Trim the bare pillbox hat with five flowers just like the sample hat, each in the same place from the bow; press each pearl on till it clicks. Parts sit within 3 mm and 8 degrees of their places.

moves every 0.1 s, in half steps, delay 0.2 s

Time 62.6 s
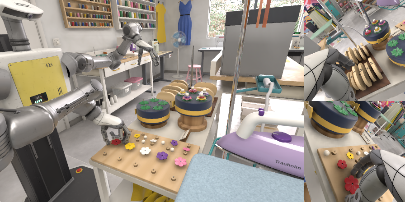C523 R456605397500600500599500512047t513519634i525582635m507582635r489543572e419540308 L490545514500600500407500538104t509510633i525388635m506387635r489387631e421547574

Rt501504500i500495500m500495500
Rt500499500i500499500
Rt500499500m500495500
Rt501506499i500497499m500499499r500500499
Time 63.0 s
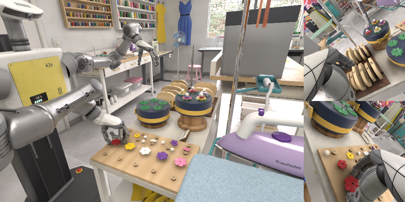C523 R456605397500600500599500512038t514523634i526577636m507576635r489543572e419540308 L490545514500600500407500538104t509510633i525388635m506387635r489387631e421547574

Rt501512498i500494499m500498499r500500497
Rt501510498i500496499m500500499
R498494499t501509498i499495499m500497499r500500497
R498484499t501509498m500496499r500500497
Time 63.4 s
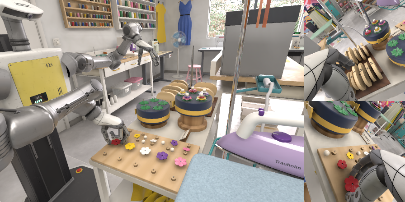C523 R456605397500600500599500512036t514524634i526576635m507576635r489543569e419540308 L490545514500600500407500538104t509510633i525388635m506387635r489387631e421547574

R498468501t501509499r500500497
R501452502500502500500t501509499i499494499r500500497
R507438512500504500500t501509499r500501497
R517430526500506500500t501510498r500501497
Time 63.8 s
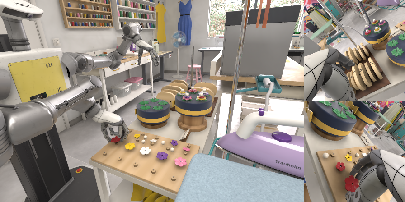C523 R456599397500600500599500512036t514524634i526576635m507576635r489543566e419536308 L490545514500600500407500538104t509510633i525388635m506387635r489387631e421547574

R529428544500506500500t501510498m500496499r500501497
R539432559500508500500t501511498r500501497
R546440570500508500500t501511498e556474577
R551448575500508500500t501511498i499493499m500495499r500501499
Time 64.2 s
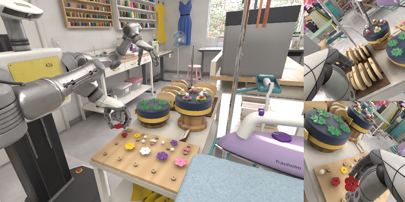C523 R462586405500600500600500507036t514524634i526576635m507576635r489545562e427528317 L490545514500600500407500537104t509510633i525388635m506387635r489387631e421547574

R554458578500510500500t501512498r500502499
R555464583501510498500t501512497
R555470583501510498500t501513497m500495498
R555474583501508498500t501513497
